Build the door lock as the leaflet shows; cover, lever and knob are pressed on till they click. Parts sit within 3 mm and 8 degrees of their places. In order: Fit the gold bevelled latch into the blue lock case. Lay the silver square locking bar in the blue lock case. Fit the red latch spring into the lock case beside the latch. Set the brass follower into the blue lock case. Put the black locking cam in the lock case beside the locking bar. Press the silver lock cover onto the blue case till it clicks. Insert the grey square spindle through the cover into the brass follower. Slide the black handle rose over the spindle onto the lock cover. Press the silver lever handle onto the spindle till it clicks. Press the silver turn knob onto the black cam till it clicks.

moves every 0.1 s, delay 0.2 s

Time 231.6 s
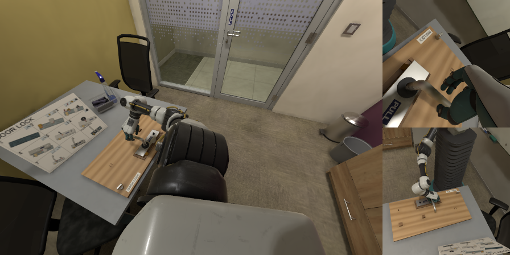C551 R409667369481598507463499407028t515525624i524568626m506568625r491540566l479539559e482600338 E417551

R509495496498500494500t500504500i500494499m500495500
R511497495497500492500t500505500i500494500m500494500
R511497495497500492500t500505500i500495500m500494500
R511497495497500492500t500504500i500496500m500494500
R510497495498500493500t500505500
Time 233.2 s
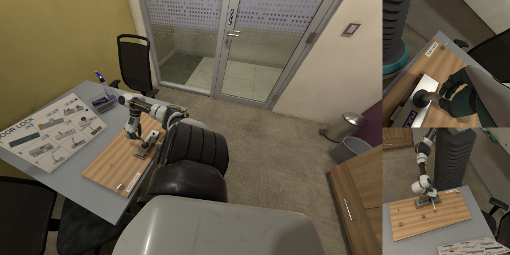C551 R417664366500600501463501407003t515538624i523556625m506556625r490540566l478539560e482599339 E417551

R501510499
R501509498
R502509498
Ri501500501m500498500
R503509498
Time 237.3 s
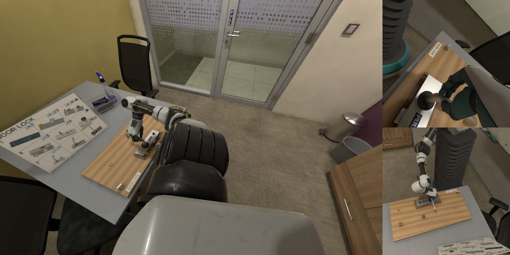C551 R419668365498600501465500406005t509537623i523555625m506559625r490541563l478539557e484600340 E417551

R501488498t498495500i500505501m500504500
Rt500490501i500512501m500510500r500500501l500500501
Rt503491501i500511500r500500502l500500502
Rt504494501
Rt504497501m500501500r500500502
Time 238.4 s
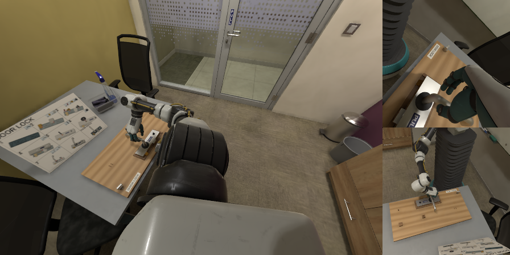C551 R420664364498600501465500407028t515525625i523569626m506567625r490541566l479539559e488598341 E417551

Ri494518496m501493470
Rm501500484
Rm500500494
hold
Rm500500498
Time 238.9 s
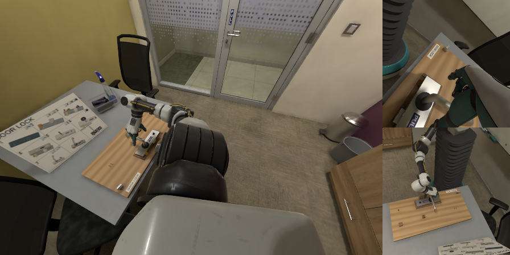C551 R420664364498600501465500407070t515489623i515605624m506543578r490541566l479539559e488598341 E417551

hold
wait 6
R499495493499504498500t500508502i500492502
R497492488498508496500t500517502i500484502
R496490483497513493500t500515501i500485501
R495489481496516492500t500510500i500489500
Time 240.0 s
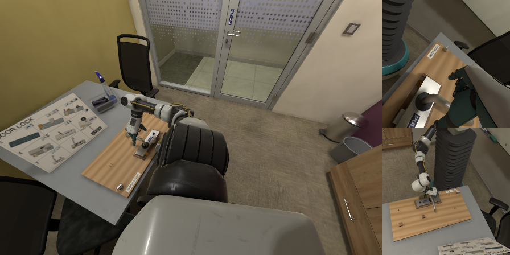C551 R420664363499600500463500407069t515490623i515604624m506544574r490541566l479539559e488598341 E417551

R495490480495517492500t500508499i500490499
R494492479494518493500t500511500i500489500
R494494479493518493500t500512500i500488500
R494495480493518493500t500511500i500488500
R495497480493518493500t500509500i500489500
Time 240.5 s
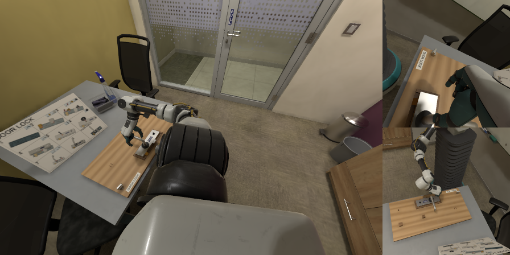C551 R417660354511599491439500420038t515510624i515581625m506544574r490541566l479539559e493598342 E417551

R495499480493518494500t500509500i500495500
R495500479492518494500t500499500
R495500480492517495500t501511497i501486496m500500499r500500499l500500499
R495501480492517496500t501503500i500498500m500500501r500499501l500500501
R496502480491517496500t501515497i501488497m500500499r500500499l500500499
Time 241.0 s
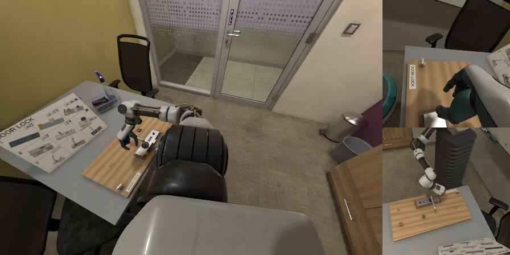C551 R415659344517595474417500444018t515523625i515569626m506544574r490541566l479539559e497599342 E417551

R496503480491518496500t499498501i499506502m500500501r500500501l500500501
R496504480491518497500t499497501
R496504480491517498500
R496504480490517498500
R496505480490517499500
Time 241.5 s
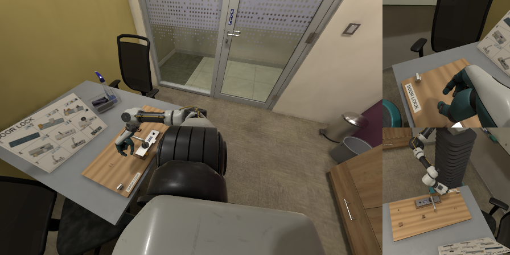C551 R412661333513588455404500472010t515529624i515564625m506544574r490540566l478539560e503600341 E417551

R497507479490518500500
R497508479491518500500
R497508479491518500500
R497509479491517501500
R497511479490517502500
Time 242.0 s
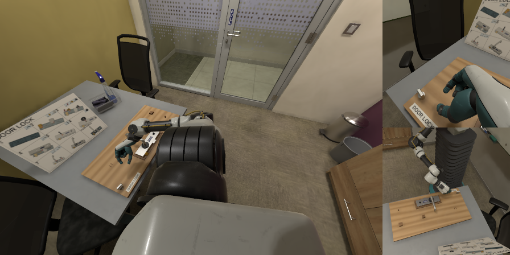C551 R410664323498579439400500502013t514527625i515567626m506544575r490541566l478539560e511603337 E417551

R497513479491517503500
R497515478491518503500
R497516478491518503500
R496516479491517504500
R497515482493515504500
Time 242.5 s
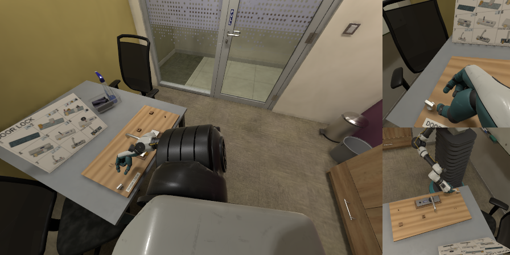C551 R408670312475567430406499533013t514527625i515567626m506544575r490541566l478539560e518613325 E417551

R498513485495511503500
R499507491498506501500
R499502497
R499499500500500500500
hold
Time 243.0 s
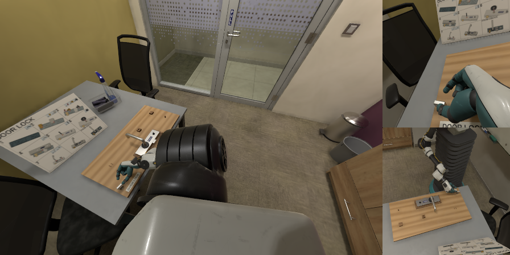C551 R406677305456557431415500553013t514527625i515567626m506544575r490541566l478539560e522622309 E417551

hold
hold
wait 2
R498499499
hold
hold
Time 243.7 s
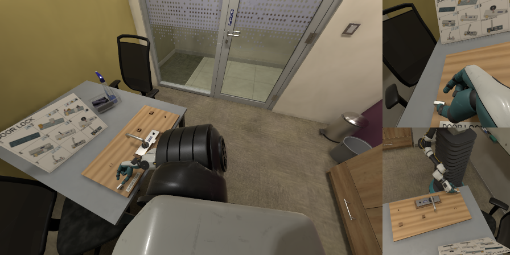C551 R406677305456557431415500553013t514527625i515567626m506544575r490541566l478539560e522622309 E417551

R499499498
hold
R499499499
R497505495
R494514486500501500500
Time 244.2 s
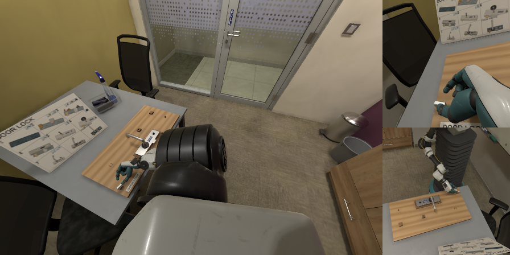C551 R406677304456557431415500553013t514527625i515567626m506544575r490541566l478539560e521622309 E417551

R493520483
R494519488
R496514494
hold
hold
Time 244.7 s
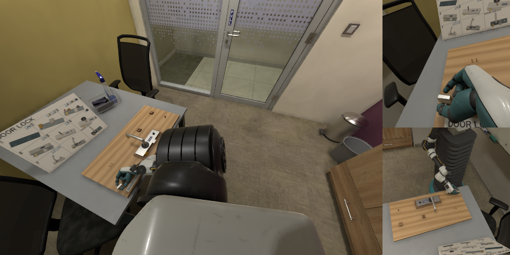C551 R403685300456557431416500554013t514527625i515567626m506544575r490541566l478539560e518626302 E417551

hold
Rt501507500i501494500
R500499499
Rt500506500i500493500
Rt500505500i500494500
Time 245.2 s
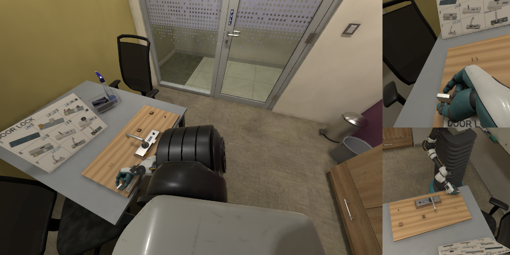C551 R403686299456557431416500554009t515530625i515564626m506544575r490541566l478539560e516627301 E417551

Rt500505500i501494500
Rt500501499i500497499
Rt500506497i501492497m500500499r500500499l501500499
Rt501512496i502487495m500500497r500500497l501500497
Rt502517494i503484494
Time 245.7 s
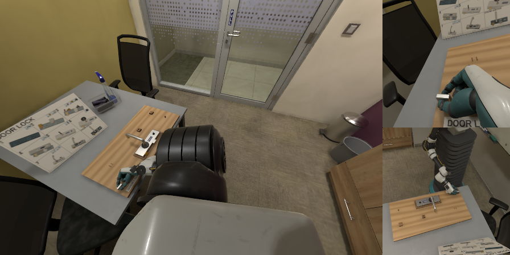C551 R403686299456557431416500554002t515534625i516558626m506544575r490541566l478539560e516627301 E417551

Rm500500497r500500497l501500497
Rm500500497r500500497l501500497
Rm500500497
Rt502515495m500500497r500500497l500500498
Rm500500497r500500497l500500498
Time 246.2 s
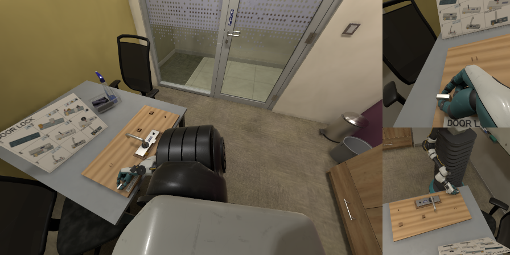C551 R403686299456557431416500554000t515536624i517557626m506544570r490540562l479539555e517627301 E417551

hold
R499498499m500500497r500501497l500501498
R499493499
R500485499m500500497
R500474499
R500464499m500501498r499501499l500501499
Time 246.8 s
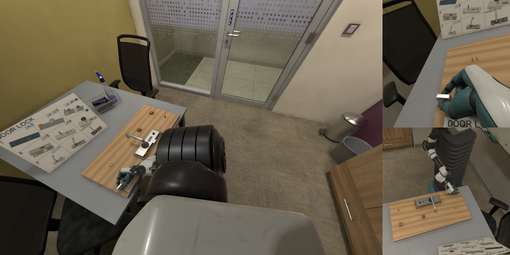C551 R403685299456557431416500554000t515536624i517557626m506544565r490541557l479540552e517627301 E417551

R500459499
R499458499
R499458499r500502499
R499461499
R499475499
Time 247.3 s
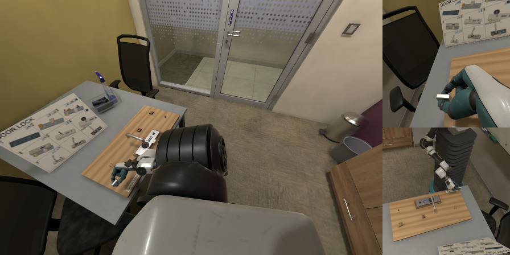C551 R403668299456557431416500554000t515536624i517557626m506545563r490542556l478541551e523624305 E417551

R499490499
hold
hold
hold
hold
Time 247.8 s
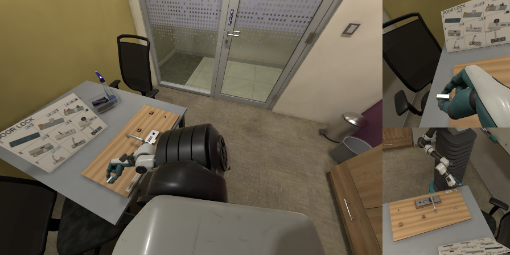C551 R403658299456557431416500554000t515536624i517557626m506545563r490543556l478541551e525622308 E417551

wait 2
Rt503515495 B500499500
B499496500
B498491500
B496487500
B495482500
B494478500
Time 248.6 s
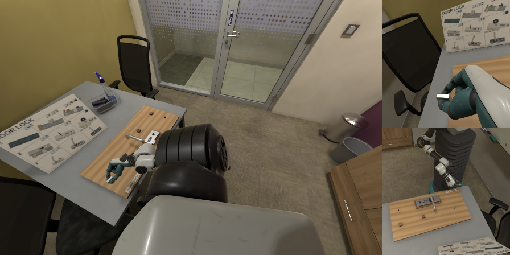C551 R403658300456557431416500554001t516536624i517557626m506545563r490543556l478541551e525622309 E417551

B494474500
B493470499
B492466499
B491464500
B490462500
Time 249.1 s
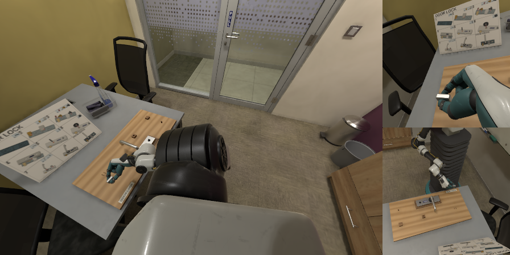C551 R403658300456557431416500554001t516536624i517557626m506545563r490543556l478541551e525621309 E417551

B489460500
B489458500
B489457499
B489456499
B489456500
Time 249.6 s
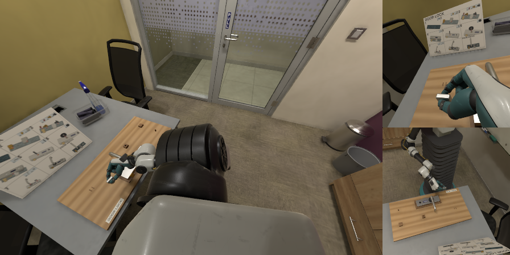C551 R403658299456557431416500554001t516536624i517557626m506545563r490543556l478541551e524622306 E417551

B489456500
R499499499 B489457499
B489458499
B490460500
B491463500
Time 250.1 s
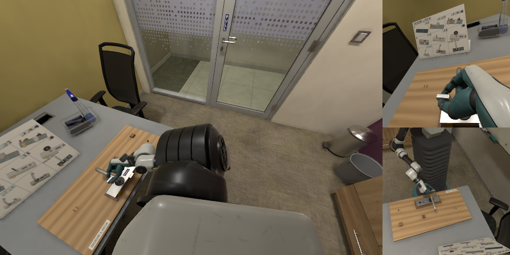C551 R403658299456557431416500554001t516536624i517557626m506545563r490543556l478541551e524622306 E417551

B492466500
B492468500
B493472500
B494476499
B495480499
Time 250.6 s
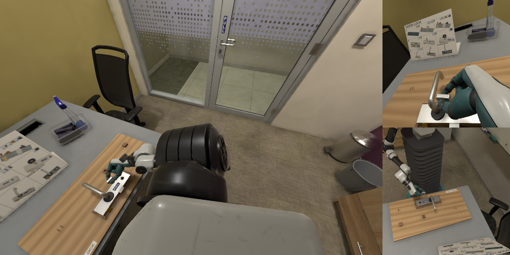C551 R403658299456557431416500554001t516536624i517557626m506545563r490543556l478541551e525622307 E417551

Rt504515495 B496484500
B497488500
B498493500
hold
hold
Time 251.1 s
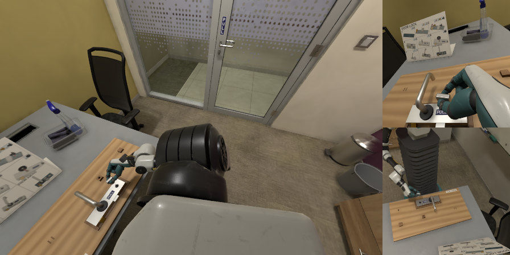C551 R403658299456557431416500554001t517535624i517557626m506545563r490543556l478541551e524622307 E417551

hold
E509501
E530502
Rt501515495 E560504
E593507
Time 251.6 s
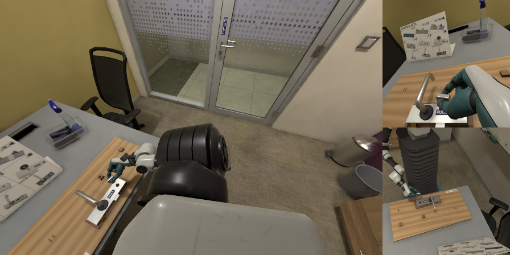C551 R405658301454557432417500555001t517535624i517557626m506545563r490543556l478541551e526622308 E418551

E621509
E641510
E650510
E647510
E634509
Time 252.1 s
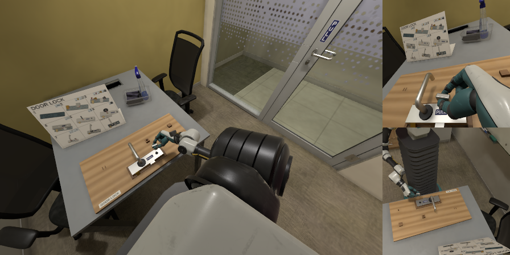C553 R449658338428557461453500588001t517535624i517557626m506545563r490543556l478541551e559621287 E446553

E611508
E579506
E545503
hold
hold
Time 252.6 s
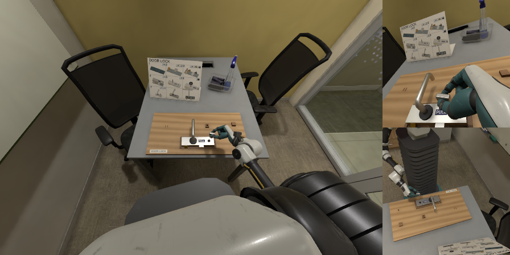C556 R532657346420557518522500598001t517535624i517557626m506545563r490543556l478541551e581620235 E487556

hold
hold
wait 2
R503505506500497500500
R506513513501494500500
R509524517501493499500
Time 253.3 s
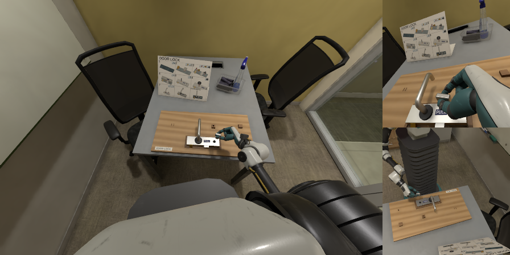C556 R536657344421557521526500597001t517535624i517557626m506545563r490543556l478541551e581620231 E489556

R509531516501493499500t500515495
R507529513500494500500
R504522509500496500500
R501512504
hold
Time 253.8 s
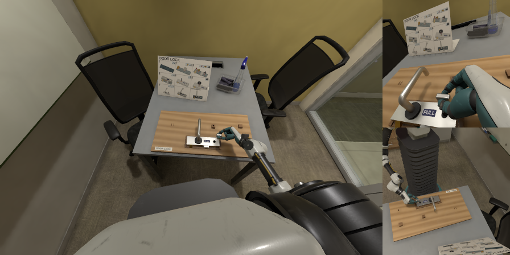C556 R540669351419557514515498599001t516536624i517557626m506545563r490543556l478541551e583620243 E489556

R499499499
hold
hold
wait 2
R499498499
hold
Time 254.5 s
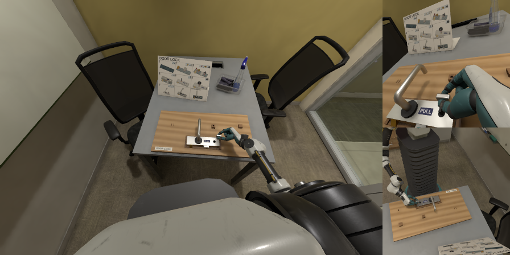C556 R541672352419557512514498599001t516536624i517557626m506545563r490543556l478541551e582621245 E489556

R500498500
hold
hold
hold
R497499499500499500500
R495499498
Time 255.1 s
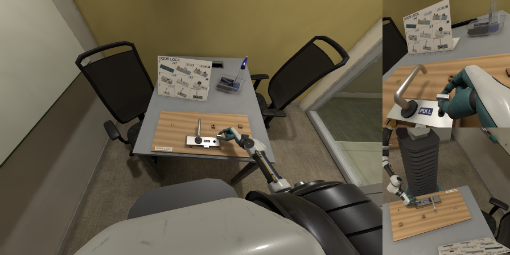C556 R541672352419557512514498599001t516536624i517557626m506545563r490543556l478541551e583620245 E489556

R494500498
R494500498500499500500
R494500498
R494500498
R493500497500499499500
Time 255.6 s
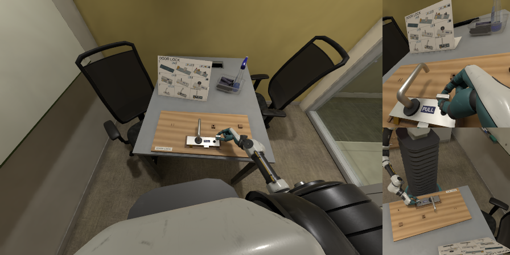C556 R539673351419557511512498599001t516536624i517557626m506545563r490543556l478541551e582621245 E489556

R493500497
R493500497501499500500
R494501498
R495501498500499500500
R496502499
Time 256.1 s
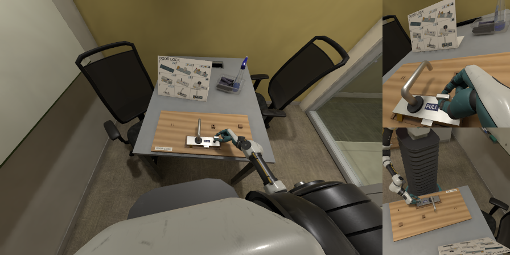C556 R536673349419557510511497599001t516536624i517557626m506545563r490543556l478541551e580622244 E489556

R498503500
R499505500t502515495
R499505500
R499504500
R499504500
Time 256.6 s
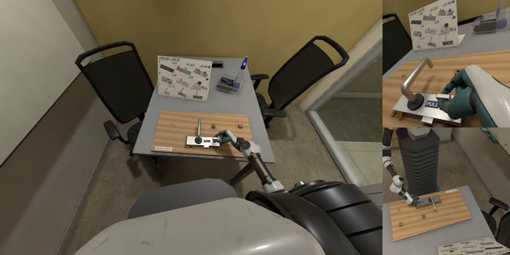C556 R536676349419557510510498599001t516536624i517557626m506545563r490543556l478541551e578623244 E489556

R499505500
R499504500
hold
hold
R499499500
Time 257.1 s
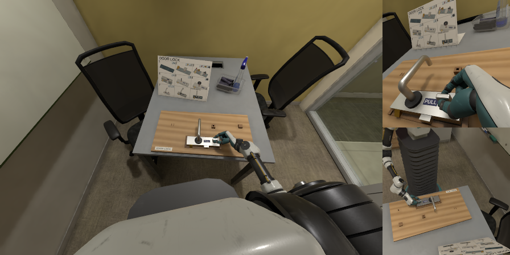C556 R536678349419557510510498599000t516536624i517557626m506545563r490543556l478541551e577623245 E489556

R499501500
R499504500
R499507500
R499508500
R499509499
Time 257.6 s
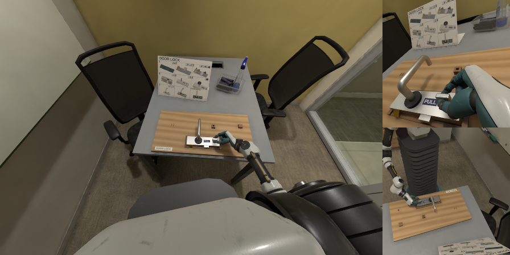C556 R536679349418557510510497599001t517535624i517557625m506545563r490543556l478541551e577623246 E489556

R498509499
R498509499
R499510499t497515495
hold
R498509498
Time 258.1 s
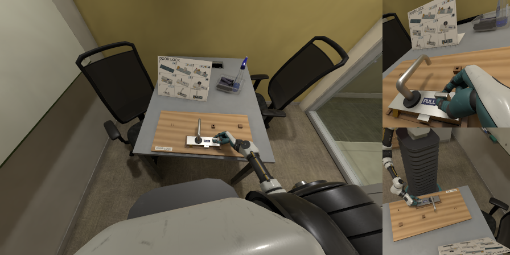C556 R536680350418557510510497599000t520535624i517556625m506545563r490543556l478541551e577624247 E489556

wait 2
R498504499499500499500
R499499500500500500500t497512496i501489496
R498499500t499504499i500496499
Rt501499500i500501500
R498500500t501497500i500503500
